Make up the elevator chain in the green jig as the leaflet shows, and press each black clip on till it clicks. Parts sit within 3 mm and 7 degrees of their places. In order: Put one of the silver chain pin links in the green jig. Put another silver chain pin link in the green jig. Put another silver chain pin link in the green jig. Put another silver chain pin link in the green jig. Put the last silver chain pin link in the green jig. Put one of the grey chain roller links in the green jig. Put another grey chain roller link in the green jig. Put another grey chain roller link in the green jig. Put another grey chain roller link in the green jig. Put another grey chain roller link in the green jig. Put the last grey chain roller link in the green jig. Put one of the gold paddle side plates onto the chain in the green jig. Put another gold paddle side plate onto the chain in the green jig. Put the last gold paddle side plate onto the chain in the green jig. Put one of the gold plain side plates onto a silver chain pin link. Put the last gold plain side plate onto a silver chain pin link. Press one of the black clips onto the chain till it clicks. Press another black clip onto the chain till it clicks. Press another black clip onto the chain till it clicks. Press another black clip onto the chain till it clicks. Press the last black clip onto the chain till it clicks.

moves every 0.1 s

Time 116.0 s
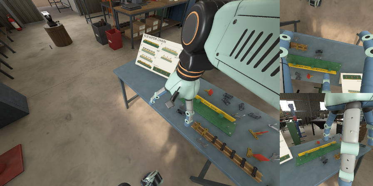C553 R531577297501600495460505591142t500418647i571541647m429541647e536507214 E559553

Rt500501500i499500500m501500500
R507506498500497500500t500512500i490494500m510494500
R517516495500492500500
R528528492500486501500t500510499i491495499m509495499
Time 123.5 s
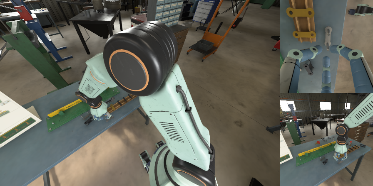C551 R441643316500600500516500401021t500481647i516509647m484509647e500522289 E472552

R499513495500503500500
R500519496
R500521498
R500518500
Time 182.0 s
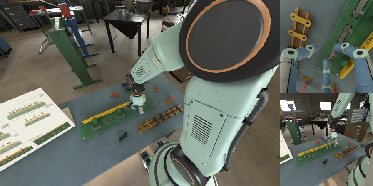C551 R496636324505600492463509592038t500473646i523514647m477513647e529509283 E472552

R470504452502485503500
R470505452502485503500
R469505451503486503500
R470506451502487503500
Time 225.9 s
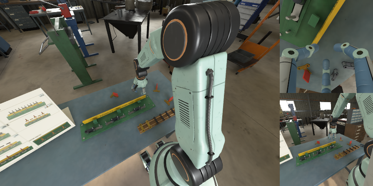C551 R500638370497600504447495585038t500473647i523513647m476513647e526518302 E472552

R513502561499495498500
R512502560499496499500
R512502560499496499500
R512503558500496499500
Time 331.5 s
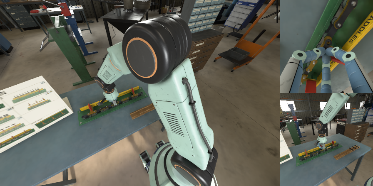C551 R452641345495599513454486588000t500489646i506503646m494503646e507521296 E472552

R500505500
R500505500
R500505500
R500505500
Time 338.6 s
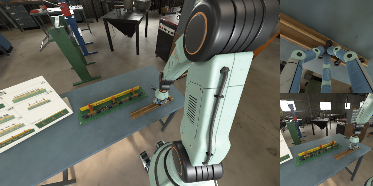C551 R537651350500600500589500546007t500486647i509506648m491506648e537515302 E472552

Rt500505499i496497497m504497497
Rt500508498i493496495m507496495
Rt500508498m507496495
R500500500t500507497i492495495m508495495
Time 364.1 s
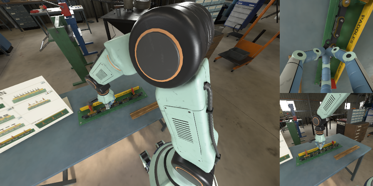C551 R446631332493599509480490597000t500489646i506503645m494503645e511516289 E472552

R441497486503482500500
R442497485503484500500
R447501486502486501500
R458507489501489501500
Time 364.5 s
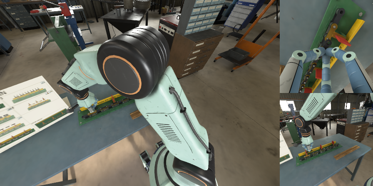C551 R422631326492599511458487590000t500489646i506503645m494503645e498523289 E472552

R472514493501493500500
R487519497
R496519500500499501500
R500516500
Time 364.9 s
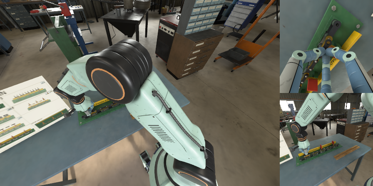C551 R416638325491599511454486588000t500489646i506503645m494503645e490529290 E472552

R501511500
hold
hold
hold
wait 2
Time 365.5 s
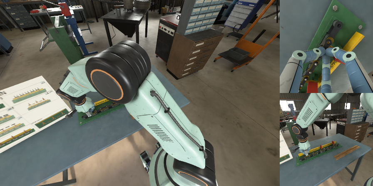C551 R416640325491599511454486588000t500489646i506503645m494503645e489530291 E472552

R499501502
R498502504
R498502504
R499502504
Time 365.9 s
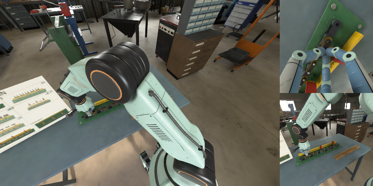C551 R416641326491599511454486588000t500489646i506503645m494503645e489531291 E472552

R499503503
R500504501
R500505500
R500505500
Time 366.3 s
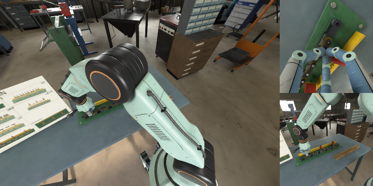C551 R415642327491599511454486588000t500489646i506503646m494503645e488532292 E472552

R500505500
R500505500
R500504500
Ri492495495
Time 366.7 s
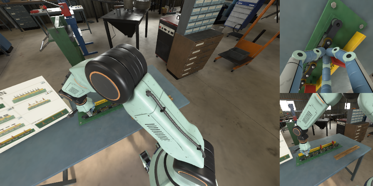C551 R415643327491599511454486588000t500490645i506504646m494504646e487532292 E472552

R500500500
hold
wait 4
R500502500
R500504500
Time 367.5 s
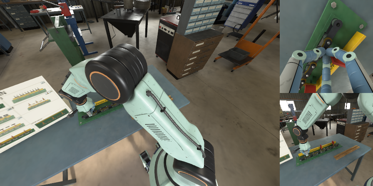C551 R415643327491599511454486588000t500489645i506504646m494504646e488532292 E472552

R500506500
R500508500
R500509500
R500510500
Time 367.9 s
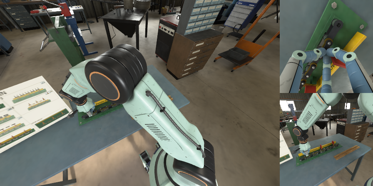C551 R415644327490599511454486588000t500491644i506505646m494505646e487532292 E472552

R500512501
R499513501
Rm508493495
hold
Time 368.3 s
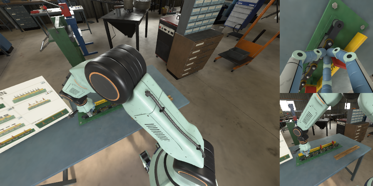C551 R415644327490599511454486588001t500492643i506506646m494506646e486533293 E472552

hold
R499505502
R499499502t500503500
R499498501t500500501i496496496m504496496
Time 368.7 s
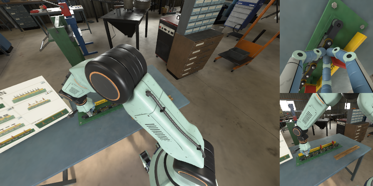C551 R416644326491599511454486588001t500490645i506504646m494504646e488532292 E472552

Rt500496501i504501499m496501499
Rt500493502i509505501m491505501
R500500500t500492502
Rt500493501
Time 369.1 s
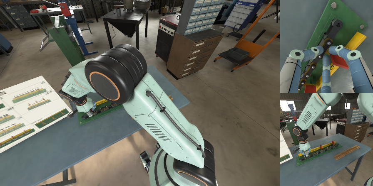C551 R415644326491599511454486588017t500483647i514508646m486508646e488532292 E472552

Rt500498500
hold
Ri501500500m499500500
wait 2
R500491500
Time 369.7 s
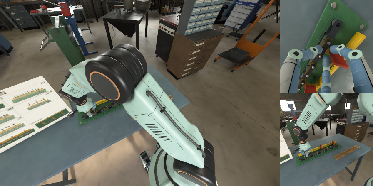C551 R416643326491599511454486588020t500482647i516509647m484509647e488532292 E472552

R500481500t500495500i505503500m495503500
R501472500t500490500i509505500m491505500
R503466499499499499500
R509461495497499498500i505503500m495503500
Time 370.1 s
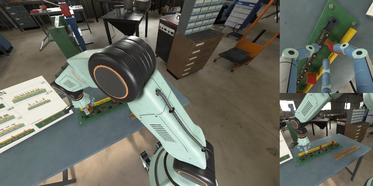C551 R416630326491599510453487587038t500473647i523513647m477513647e492528290 E472552

R516458490495500496500
R522457487494500495500
R522461487494500494500
R518470489496500495500
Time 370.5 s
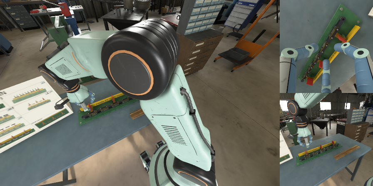C551 R425612321498600502453497588040t500472647i524514647m476514647e500520287 E472552

R512481493497500497500
R507490496
hold
hold
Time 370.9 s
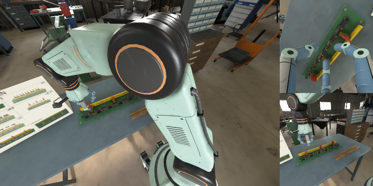C551 R428608319500600500453500588040t500472647i524514647m476514647e504518285 E472552

hold
hold
hold
hold
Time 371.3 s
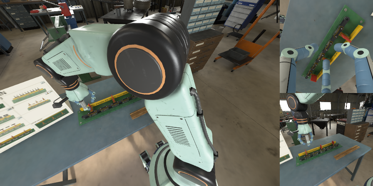C551 R428608319500600500453500588040t500472647i524514647m476514647e504518285 E472552

hold
hold
hold
hold
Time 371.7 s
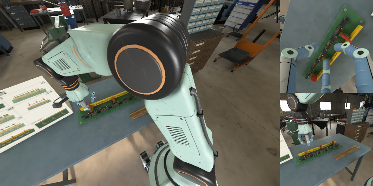C551 R428608319500600500453500588040t500472647i524514647m476514647e504518285 E472552

done
